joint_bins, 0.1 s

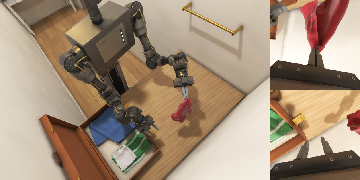R joints 17 -10 16 106 -56 -84 59, 589 -197 960, 60 15 -79, 22 91 34, 41. L joints 26 -8 10 102 -68 -41 29, 639 48 1124, 69 -69 -21, 71 71 0, 2. Torso joints 865. Base. Camera 749 -359 1927, -41 28 -87, 74 66 -14

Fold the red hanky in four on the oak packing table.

128 128 128 128 128 128 128 94 128 128 128 128 128 128 128 4 128 128 128 128
